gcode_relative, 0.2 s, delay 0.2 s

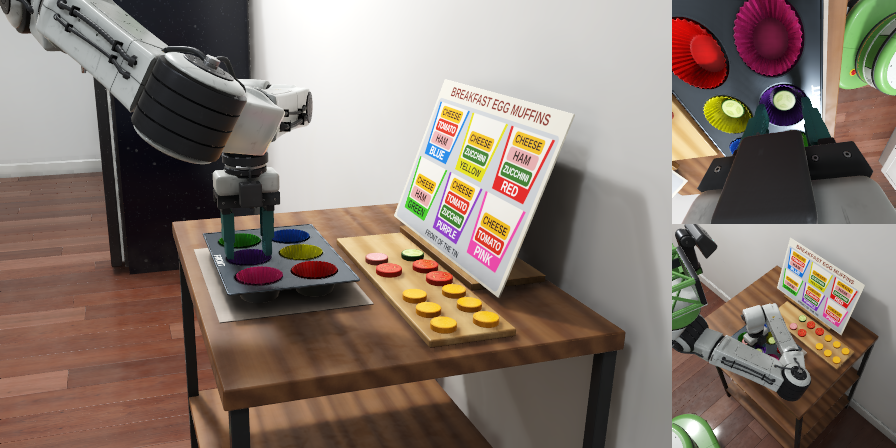R 577 56 51, 0 0 -100, -96 -28 0, 49. Base. Camera 699 -1043 442, 1 95 -31, 100 -1 0

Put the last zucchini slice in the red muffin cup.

G91 G1 X27.7 Y5.4 Z14.8
